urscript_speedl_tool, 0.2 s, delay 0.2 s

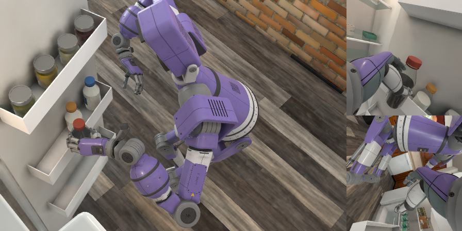R -70 1519 1085, -15 74 -65, 77 -33 -55, 71, tips 15 4 125, 21 90 125, 4 90 125, -12 91 122. L -227 1258 695, -48 50 72, 87 17 47, 59, tips 14 -8 125, 21 -81 125, 4 -83 125, -13 -78 122. Camera 2307, 7 85 53, 100 -8 0

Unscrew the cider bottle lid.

speedl(in_tool([0.080, -0.029, 0.043, 0.47, 0.49, 0.36]), a=5) # right
rq_move(64) # right
set_thumb([0.000, 0.000, 0.000]) # right
set_index([0.000, 0.000, 0.000]) # right
set_middle([0.000, 0.000, 0.000]) # right
set_ring([0.000, 0.000, 0.000]) # right
speedl(in_tool([-0.183, 0.127, 0.048, -0.55, 0.12, 0.33]), a=5) # left
rq_move(140) # left
set_thumb([0.000, 0.000, 0.000]) # left
set_index([0.000, 0.000, 0.000]) # left
set_middle([0.000, 0.000, 0.000]) # left
set_ring([0.000, 0.000, 0.000]) # left
